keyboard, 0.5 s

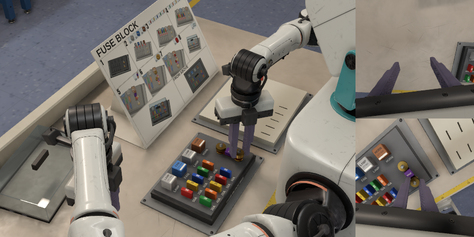R 152 907 908, 0 100 0, 96 0 26, 23. L -146 807 611, 0 100 0, 33 -1 94, 80. Base. Camera 953, 0 66 75, 100 0 0

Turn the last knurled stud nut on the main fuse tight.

R> d1 e21 z10
